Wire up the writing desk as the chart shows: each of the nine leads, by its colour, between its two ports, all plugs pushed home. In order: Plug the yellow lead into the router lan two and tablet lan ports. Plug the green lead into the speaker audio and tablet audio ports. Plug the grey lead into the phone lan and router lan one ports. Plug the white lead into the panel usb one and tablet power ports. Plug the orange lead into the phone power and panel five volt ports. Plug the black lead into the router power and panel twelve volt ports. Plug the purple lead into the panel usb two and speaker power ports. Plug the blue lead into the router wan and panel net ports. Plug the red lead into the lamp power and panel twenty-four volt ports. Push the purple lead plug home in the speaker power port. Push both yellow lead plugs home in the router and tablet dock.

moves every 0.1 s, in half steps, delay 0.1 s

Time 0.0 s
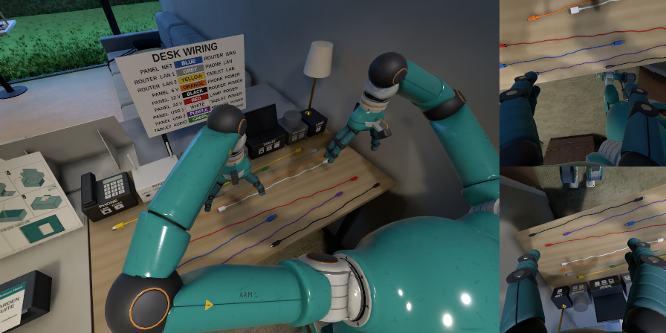C546 R573610370500600500404500474126t500425646i512574647m488574647e636587391 L488621337500600501596499526126t500575645i512426647m488426647e464584269

hold
B500501501
B499505503
B499510506
B498516510
B497521513
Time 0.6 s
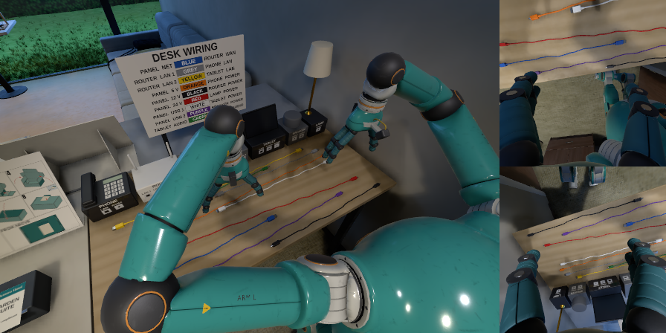C546 R571610369499600500404499473126t500425646i512574647m488574647e633587390 L486621336500600501596500527126t500575645i512426647m488426647e462584267

B497525515
B496528518
B496531520
B495533521
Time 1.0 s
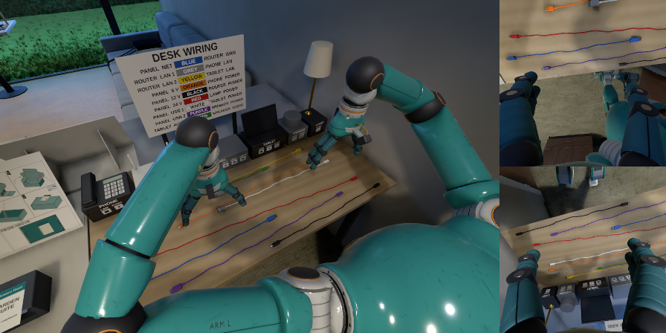C546 R557610364499600500405500468126t500425646i512574647m488574647e618587388 L474621326500600501595499532126t500575645i512426647m488426647e454584257

B495535522
B495536523
B495536523
B495536523
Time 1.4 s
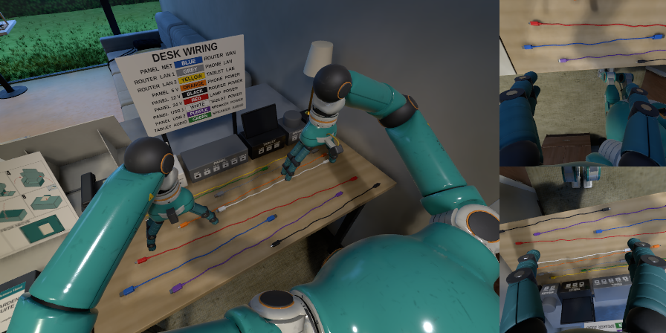C546 R537610354499600500407500462126t500425646i512574647m488574647e597587383 L457621312500600501593499538126t500575645i512426647m488426647e441584241

B495535522
B495533521
B496530519
B496527517
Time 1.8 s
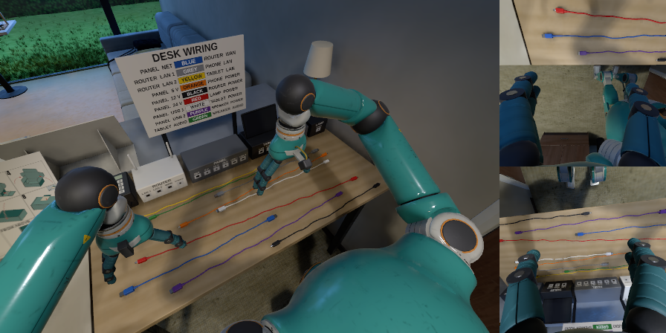C546 R518610344500600500410500456126t500425646i512574647m488574647e576587376 L441621296500600501590499544126t500575645i512426647m488426647e430584224

B497523515
B498518512
B498513509
B499509505
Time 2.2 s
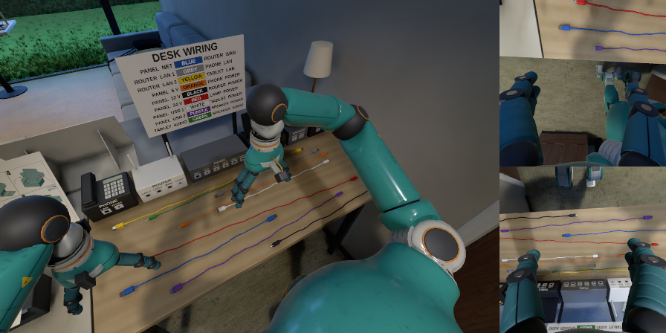C546 R506610336500600500412500452126t500425646i512574647m488574647e562587371 L431621284500600501588499548126t500575645i512426647m488426647e424584213

hold
hold
hold
hold
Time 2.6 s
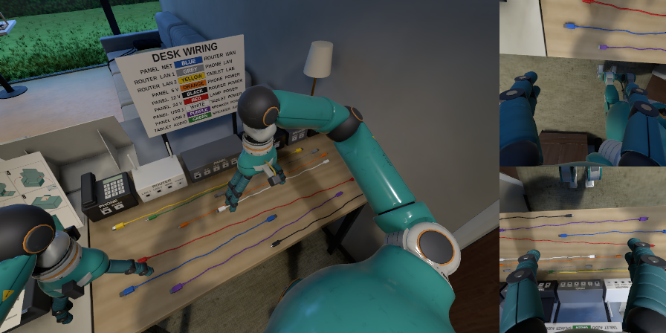C546 R503610334500600500413500451126t500425646i512574647m488574647e559587370 L429621282500600501587499549126t500575645i512426647m488426647e422584210

hold
hold
hold
hold
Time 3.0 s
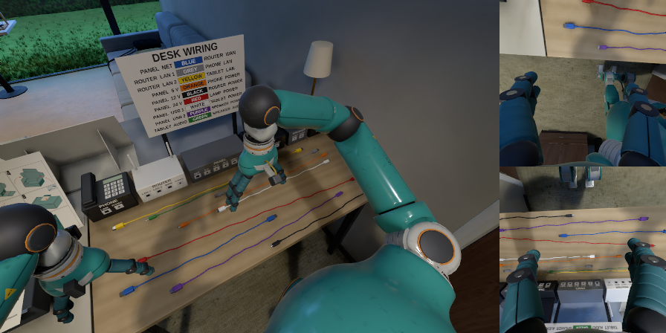C546 R503610334499600500413500451126t500425646i512574647m488574647e559587370 L429621282500600501587499549126t500575645i512426647m488426647e422584210

R500506500 L500506500
R498520501e498520504 L498520501e498520504
R500538503499500498500e495538507 L498536501499500498500e497538505
R500546503e495546509 L500546500e503540500
R500538500e495540507 L500540500e509530495
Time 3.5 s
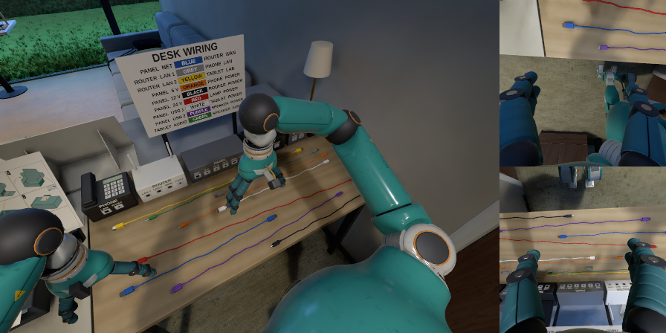C546 R503615335500600500413500451126t500425646i512574647m488574647e559592371 L429626282501600500587499549126t500575645i512426647m488426647e422588211

R502530496501500502500e495534504 L502530499e508530497
L500516497501500502500e505520496
L500502497
hold
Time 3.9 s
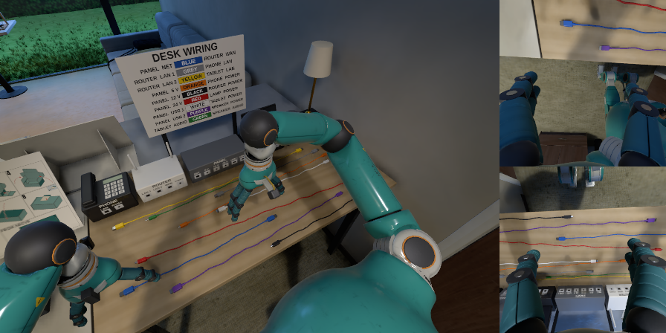C546 R503621335500600500413500451126t500425646i512574647m488574647e558599372 L429632282501600501587499549126t500575645i512426647m488426647e423594210

hold
hold
R500502500
R501502502
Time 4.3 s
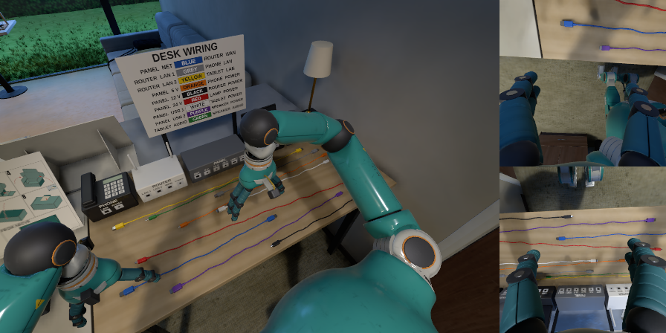C546 R503621335499600500413500451126t500425646i512574647m488574647e558598372 L429632282500600501587499549126t500575645i512426647m488426647e423594210

R504506515500502500500
R507512535498506501500e528506513
R514520553498508504500e546508520
R523526571498510504500e563514525
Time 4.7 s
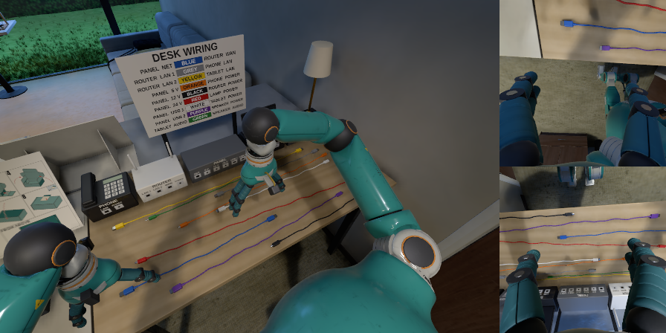C546 R504623340499600499411499454126t500425646i512574647m488574647e561599373 L429632282500600501587499549126t500575645i512426647m488426647e423594210

R531534588500514503500e574520526
R542542599498516501500e585524525
R554550605498518501500e597524520
R567554605500518500500e604522513
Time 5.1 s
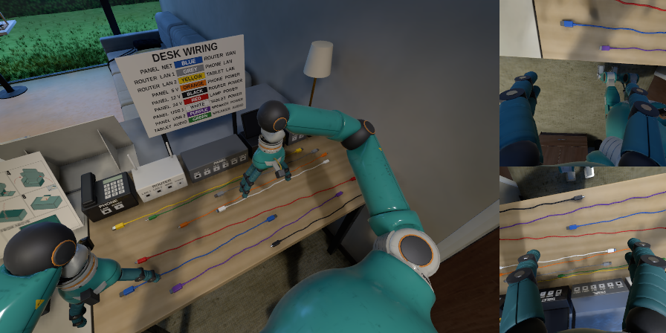C546 R512631359497600498407496463126t500425646i512574647m488574647e576603379 L429632282500600501587499549126t500575645i512426647m488426647e423594210

R579556601502518499500e605520504
R586556593502516499500e602520497
R586554580500514497500e594518490
R583550567502514496500e580514485
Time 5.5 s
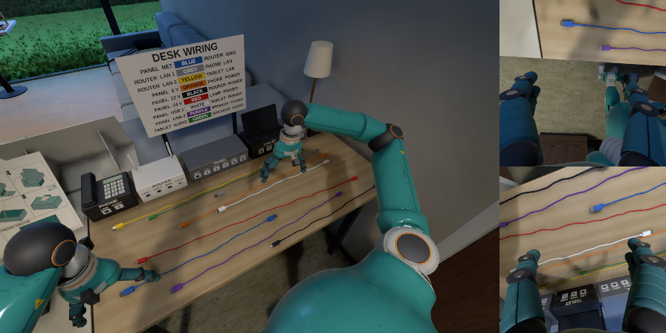C546 R529643380497600499403497476126t500425646i512574647m488574647e599608380 L429632282500600501587499549126t500575645i512426647m488426647e423594210

R576542555502512496500e572508482
R564532539502508496500
R545522525500506497500
R525514513
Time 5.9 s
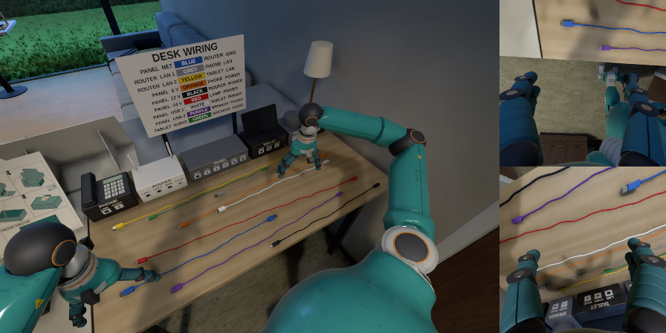C546 R545652391500600500401500483126t500425646i512574647m488574647e615610377 L429632282500600501587499549126t500575645i512426647m488426647e423594210

hold
R500500500502500499500
hold
R500500500
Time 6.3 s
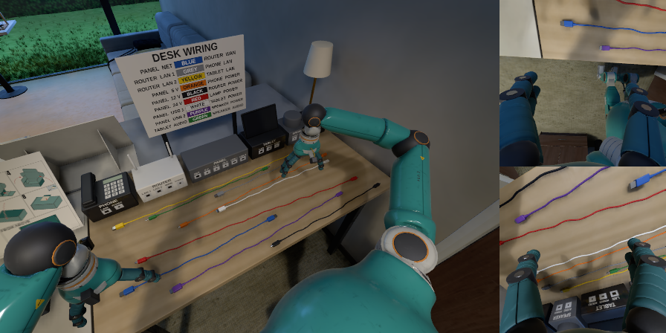C546 R547653392500600500401500484126t500425646i512574647m488574647e617611376 L429632282500600501587499549126t500575645i512426647m488426647e423594210

hold
L502502503
L507504505502504496500
L513506510504506492500
L518508516509508488500
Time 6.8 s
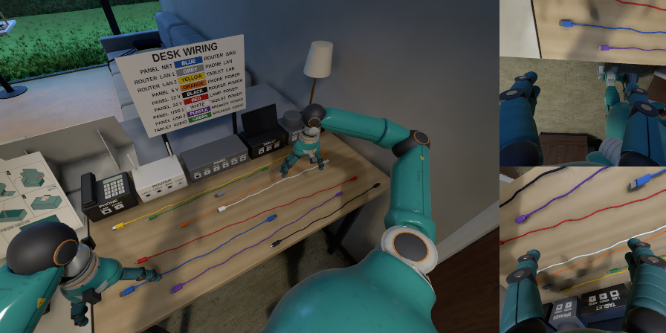C546 R547653392500600500401500484126t500425646i512574647m488574647e617611376 L430633283501600501588498548126t500575645i512426647m488426647e423594210

L524510521510512484500e500502500
L533510525512514483500e498502501
L539512530516516478500e495506504
L546510535517518474500e492510503
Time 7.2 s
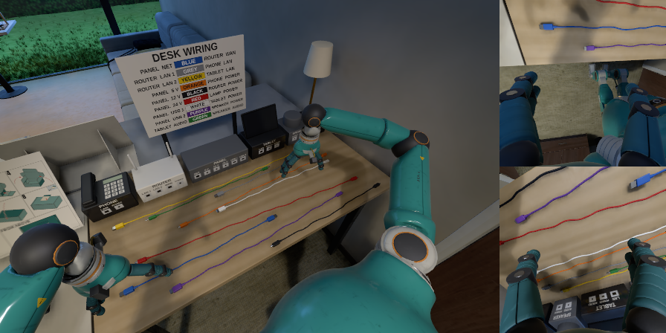C546 R547653392500600500401500484126t500425646i512574647m488574647e617611376 L435635287512599508591486540126t500575645i512426647m488426647e422595211

L551508539521518471500
L556504542524518469500
L561496546528516465500
L564490549532514463500
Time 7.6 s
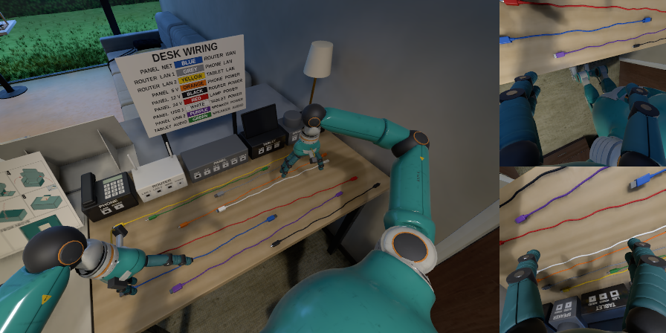C546 R547653392500600500401500484126t500425646i512574647m488574647e617611376 L447636296534592519589462523126t500575645i512426647m488426647e420598212

L564484552533512461500
L559478556535510460500
L556470558536504459500
L548464561538498458500
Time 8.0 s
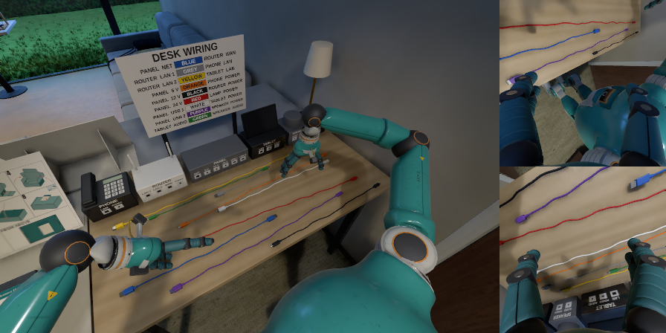C546 R547653392500600500401500484126t500425646i512574647m488574647e617611376 L461632307561572534576435503126t500575645i512426647m488426647e417601214

L538460564538492460500
L525460567536486462500
L512462570532478463500
L496470572528470465500
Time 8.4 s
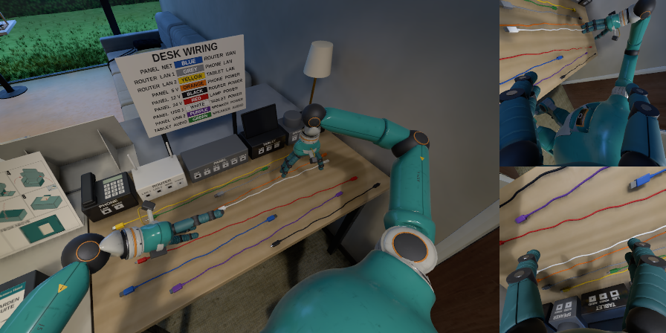C546 R547653392500600500401500484126t500425646i512574647m488574647e617611376 L470623321575540553554417485126t500575645i512426647m488426647e415605217

L483482572522464470500
L467500572514458476500
L457518569507454479500
L448538564498452484500
